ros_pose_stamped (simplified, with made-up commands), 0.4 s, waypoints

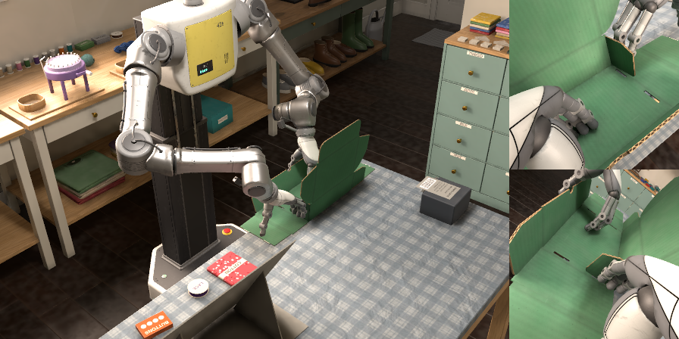R 602 -227 912, 0 -5 -100, 12 99 -5, 104, tips 7 -23 126, 25 125 127, 6 125 127, -11 127 123. L 501 -4 911, -25 -24 -94, -95 22 20, 83, tips 10 1 134, 24 -98 136, 7 -99 135, -10 -96 131. Base. Camera 1544 -1328 2059, -57 61 -55, 74 67 -4
right_pose: {position: {x: 0.6023, y: -0.2274, z: 0.9117}, orientation: {x: 0.060, y: 0.998, z: -0.027, w: 0.001}}
right_gripper: {position: 0.1037}
right_thumb: {thumb_x: 0.0072, thumb_y: -0.0233, thumb_z: 0.1263}
right_index: {index_x: 0.0250, index_y: 0.1255, index_z: 0.1268}
right_middle: {middle_x: 0.0057, middle_y: 0.1248, middle_z: 0.1273}
right_ring: {ring_x: -0.0114, ring_y: 0.1266, ring_z: 0.1230}
left_pose: {position: {x: 0.5014, y: -0.0040, z: 0.9108}, orientation: {x: 0.623, y: -0.762, z: 0.012, w: 0.174}}
left_gripper: {position: 0.0830}
left_thumb: {thumb_x: 0.0102, thumb_y: 0.0011, thumb_z: 0.1335}
left_index: {index_x: 0.0245, index_y: -0.0976, index_z: 0.1358}
left_middle: {middle_x: 0.0068, middle_y: -0.0986, middle_z: 0.1348}
left_ring: {ring_x: -0.0103, ring_y: -0.0963, ring_z: 0.1305}
base: {forward: 0.0000, left: 0.0000, turn_left: 0.000}

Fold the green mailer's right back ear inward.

right_pose: {position: {x: 0.6110, y: -0.1712, z: 0.9037}, orientation: {x: 0.007, y: 1.000, z: -0.025, w: 0.001}}
right_thumb: {thumb_x: 0.0071, thumb_y: -0.0230, thumb_z: 0.1266}
right_index: {index_x: 0.0245, index_y: 0.1261, index_z: 0.1266}
right_middle: {middle_x: 0.0057, middle_y: 0.1261, middle_z: 0.1273}
left_pose: {position: {x: 0.4991, y: -0.0036, z: 0.9019}, orientation: {x: 0.623, y: -0.759, z: 0.004, w: 0.188}}
left_gripper: {position: 0.0829}
left_thumb: {thumb_x: 0.0106, thumb_y: -0.0007, thumb_z: 0.1340}
left_index: {index_x: 0.0244, index_y: -0.0977, index_z: 0.1357}
left_middle: {middle_x: 0.0067, middle_y: -0.0997, middle_z: 0.1357}
left_ring: {ring_x: -0.0117, ring_y: -0.0953, ring_z: 0.1314}
base: {forward: 0.0004, left: 0.0001, turn_left: 0.000}
